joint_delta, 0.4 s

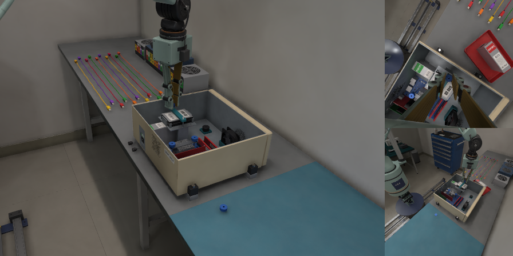R joints -29 45 91 0 45 95, 773 417 964, 0 0 -100, 91 42 0, 21. Torso joints 149. Base. Camera 282 -554 1512, 44 73 -52, 87 -49 5

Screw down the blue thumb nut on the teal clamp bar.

R500501499500502870492 B500500500
